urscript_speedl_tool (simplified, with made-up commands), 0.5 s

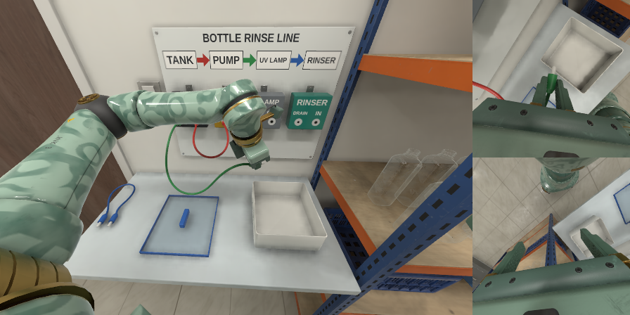R 257 117 47, 0 100 0, -88 0 48, 110. L 54 273 375, 22 89 41, 38 31 -87, 17. Base. Head 29 34. Camera 1390, 0 57 82, 100 0 0

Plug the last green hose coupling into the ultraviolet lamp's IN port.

right: speedl(in_tool([0.000, 0.000, 0.000, 0.00, 0.00, 0.00]), a=5)
right: rq_move(0)
left: speedl(in_tool([0.010, -0.017, -0.003, 0.06, -0.04, -0.16]), a=5)
left: rq_move(255)
set_base([0.000, 0.000, 0.000])
set_head([0.00, 0.00])
